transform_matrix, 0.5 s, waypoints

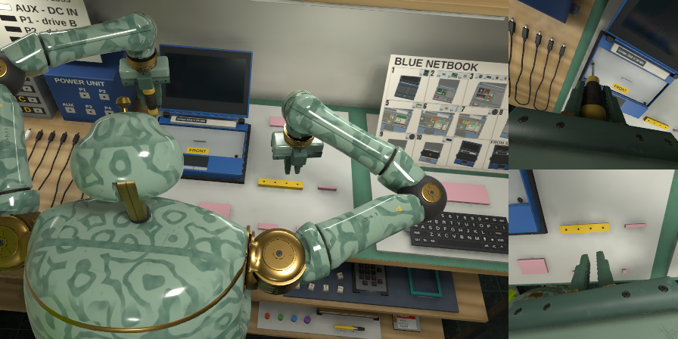R 411 -271 973, 5 1 -100, 17 -99 0, 13. L 554 99 1023, 1 1 -100, 22 -98 -1, 29. Base. Camera -251 -205 1842, 60 2 -80, 8 -100 3
right matrix: 0.984 0.168 0.054 0.411 0.168 -0.986 0.008 -0.271 0.055 0.001 -0.999 0.973; gripper: 0.013
left matrix: 0.976 0.217 0.008 0.554 0.217 -0.976 0.009 0.099 0.010 -0.007 -1.000 1.023; gripper: 0.029
base: 0.000 0.000 0.000

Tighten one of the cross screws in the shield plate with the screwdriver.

right matrix: 0.984 0.168 0.054 0.411 0.168 -0.986 0.008 -0.272 0.054 0.001 -0.999 0.973
left matrix: 0.708 0.706 0.002 0.556 0.706 -0.708 0.007 0.098 0.006 -0.003 -1.000 1.018; gripper: 0.000
